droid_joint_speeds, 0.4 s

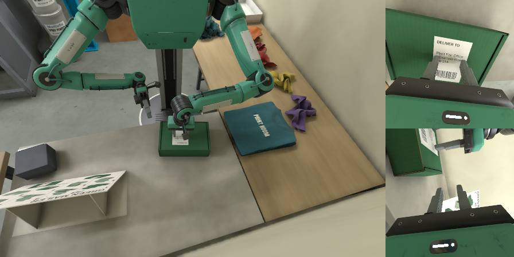R joints 52 45 -119 132 125 88 -164, 425 -127 126, 96 25 -9, 9 2 100, 30. L joints 64 20 -80 98 66 -93 69, 535 15 97, 0 -1 -100, -10 -99 1, 46. Torso joints 673. Base. Camera 957 -41 863, -50 13 -85, 13 99 8

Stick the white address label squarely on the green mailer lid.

[0.00, 0.00, 0.00, 0.00, 0.00, 0.00, 0.00, 0.73, -0.02, 0.02, 0.00, 0.08, -0.02, -0.01, 0.05, 0.58, 0.000, 0.000, 0.000, 0.000]
